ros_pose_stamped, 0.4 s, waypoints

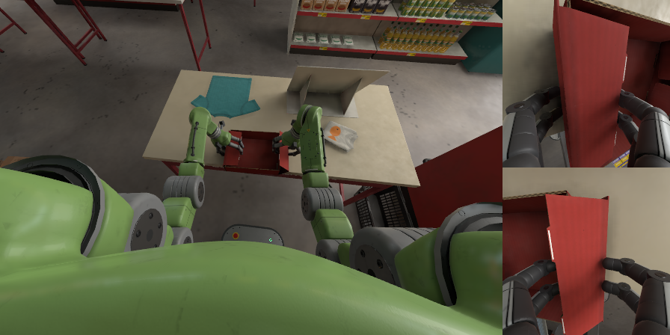R 528 -101 57, 0 20 -98, 4 -98 -20, 48, tips 18 -35 135, 18 29 132, -18 29 132, -18 -35 135. L 513 145 34, 1 -44 -90, 0 -90 44, 75, tips 18 46 147, 18 -45 147, -18 -44 147, -18 44 147. Base. Camera 87 6 769, 42 5 -90, 11 -99 0
right_pose: {position: {x: 0.5277, y: -0.1015, z: 0.0565}, orientation: {x: -0.995, y: -0.019, z: -0.004, w: 0.102}}
right_gripper: {position: 0.0479}
right_thumb: {thumb_x: 0.0185, thumb_y: -0.0349, thumb_z: 0.1348}
right_index: {index_x: 0.0184, index_y: 0.0290, index_z: 0.1317}
right_middle: {middle_x: -0.0184, middle_y: 0.0294, middle_z: 0.1315}
right_ring: {ring_x: -0.0184, ring_y: -0.0350, ring_z: 0.1347}
left_pose: {position: {x: 0.5134, y: 0.1449, z: 0.0336}, orientation: {x: 0.974, y: 0.002, z: 0.005, w: 0.227}}
left_gripper: {position: 0.0746}
left_thumb: {thumb_x: 0.0185, thumb_y: 0.0456, thumb_z: 0.1469}
left_index: {index_x: 0.0184, index_y: -0.0449, index_z: 0.1466}
left_middle: {middle_x: -0.0184, middle_y: -0.0440, middle_z: 0.1468}
left_ring: {ring_x: -0.0184, ring_y: 0.0445, ring_z: 0.1470}
base: {forward: 0.0000, left: 0.0000, turn_left: 0.000}

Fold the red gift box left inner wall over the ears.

right_pose: {position: {x: 0.5258, y: -0.0955, z: 0.0455}, orientation: {x: -0.993, y: -0.019, z: 0.002, w: 0.113}}
right_gripper: {position: 0.0515}
right_thumb: {thumb_x: 0.0185, thumb_y: -0.0348, thumb_z: 0.1348}
right_index: {index_x: 0.0184, index_y: 0.0329, index_z: 0.1371}
right_middle: {middle_x: -0.0184, middle_y: 0.0279, middle_z: 0.1359}
right_ring: {ring_x: -0.0184, ring_y: -0.0352, ring_z: 0.1351}
left_pose: {position: {x: 0.5117, y: 0.1400, z: 0.0236}, orientation: {x: 0.970, y: 0.000, z: -0.001, w: 0.242}}
left_gripper: {position: 0.0593}
left_thumb: {thumb_x: 0.0185, thumb_y: 0.0410, thumb_z: 0.1469}
left_index: {index_x: 0.0184, index_y: -0.0370, index_z: 0.1480}
left_middle: {middle_x: -0.0184, middle_y: -0.0425, middle_z: 0.1477}
left_ring: {ring_x: -0.0184, ring_y: 0.0446, ring_z: 0.1469}
base: {forward: 0.0000, left: 0.0001, turn_left: 0.000}
